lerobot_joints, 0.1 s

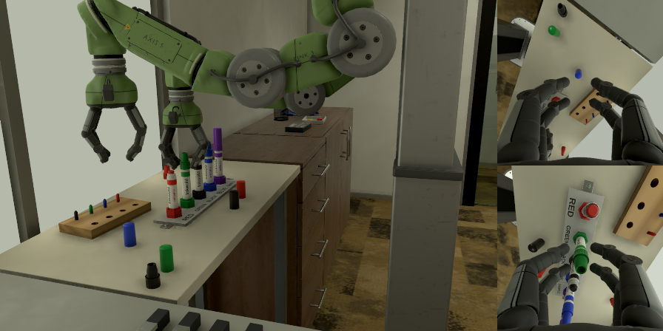R joints -25 -16 59 72 116 153 128, 432 -33 124, 0 0 -100, 97 23 0, 31, tips 18 -23 146, 18 23 147, -18 23 147, -18 -23 147. L joints 3 -32 92 57 72 -161 -82, 445 220 203, 0 0 -100, 87 50 0, 31, tips 19 23 147, 18 -24 146, -18 -24 146, -18 24 147. Torso joints 775. Base. Camera -81 947 398, 32 -91 -25, -94 -33 -2
{"right_j1.pos": -25.2, "right_j2.pos": -16.1, "right_j3.pos": 59.1, "right_j4.pos": 71.7, "right_j5.pos": 115.8, "right_j6.pos": 152.7, "right_j7.pos": 127.7, "right_grip.pos": 24, "right_thumb_x.pos": 18.4, "right_thumb_y.pos": -23.1, "right_thumb_z.pos": 146.3, "right_index_x.pos": 18.4, "right_index_y.pos": 23.5, "right_index_z.pos": 146.8, "right_middle_x.pos": -18.4, "right_middle_y.pos": 23.3, "right_middle_z.pos": 146.5, "right_ring_x.pos": -18.4, "right_ring_y.pos": -23.4, "right_ring_z.pos": 146.5, "left_j1.pos": 3.3, "left_j2.pos": -31.8, "left_j3.pos": 92.4, "left_j4.pos": 56.9, "left_j5.pos": 71.6, "left_j6.pos": -161.3, "left_j7.pos": -81.8, "left_grip.pos": 25, "left_thumb_x.pos": 18.8, "left_thumb_y.pos": 23.5, "left_thumb_z.pos": 146.7, "left_index_x.pos": 18.4, "left_index_y.pos": -23.8, "left_index_z.pos": 146.5, "left_middle_x.pos": -18.4, "left_middle_y.pos": -23.8, "left_middle_z.pos": 146.4, "left_ring_x.pos": -18.4, "left_ring_y.pos": 23.8, "left_ring_z.pos": 146.5, "t1.pos": 774.7, "forward.pos": 0.0, "left.pos": 0.0, "turn_left.pos": 0.0}

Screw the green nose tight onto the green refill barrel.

{"right_j1.pos": -25.4, "right_j2.pos": -17.5, "right_j3.pos": 61.7, "right_j4.pos": 69.2, "right_j5.pos": 118.4, "right_j6.pos": 149.7, "right_j7.pos": 116.2, "right_grip.pos": 24, "right_thumb_x.pos": 18.4, "right_thumb_y.pos": -23.5, "right_thumb_z.pos": 146.7, "right_index_x.pos": 18.4, "right_index_y.pos": 23.7, "right_index_z.pos": 146.9, "right_middle_x.pos": -18.4, "right_middle_y.pos": 23.5, "right_middle_z.pos": 146.7, "right_ring_x.pos": -18.4, "right_ring_y.pos": -23.5, "right_ring_z.pos": 146.7, "left_j1.pos": 3.3, "left_j2.pos": -31.5, "left_j3.pos": 91.4, "left_j4.pos": 57.7, "left_j5.pos": 71.7, "left_j6.pos": -161.4, "left_j7.pos": -81.7, "left_grip.pos": 25, "left_thumb_x.pos": 18.8, "left_thumb_y.pos": 24.2, "left_thumb_z.pos": 146.1, "left_index_x.pos": 18.4, "left_index_y.pos": -24.6, "left_index_z.pos": 146.3, "left_middle_x.pos": -18.4, "left_middle_y.pos": -23.7, "left_middle_z.pos": 146.5, "left_ring_x.pos": -18.4, "left_ring_y.pos": 23.6, "left_ring_z.pos": 146.6, "t1.pos": 777.2, "forward.pos": 0.2, "left.pos": -0.1, "turn_left.pos": 0.0}
